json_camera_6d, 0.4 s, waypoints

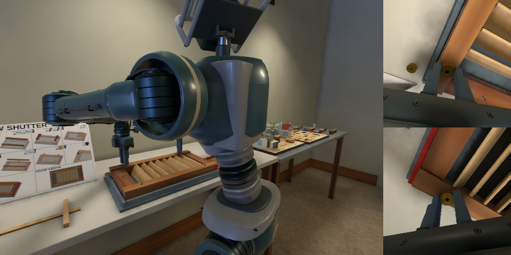R -67 123 996, 0 98 19, -17 19 -97, 22. L -311 156 824, 0 98 19, 74 13 -66, 23. Base. Camera 388, 0 -98 -19
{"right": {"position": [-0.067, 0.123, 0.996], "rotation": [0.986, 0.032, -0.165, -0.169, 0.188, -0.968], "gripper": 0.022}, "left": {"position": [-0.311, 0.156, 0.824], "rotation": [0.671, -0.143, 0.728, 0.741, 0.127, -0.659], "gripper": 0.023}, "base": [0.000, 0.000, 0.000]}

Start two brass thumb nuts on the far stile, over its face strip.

{"right": {"position": [-0.067, 0.123, 0.996], "rotation": [0.899, 0.083, -0.430, -0.438, 0.171, -0.883], "gripper": 0.001}, "left": {"position": [-0.311, 0.157, 0.824], "rotation": [0.849, -0.102, 0.518, 0.528, 0.162, -0.834], "gripper": 0.001}, "base": [0.000, 0.000, 0.000]}
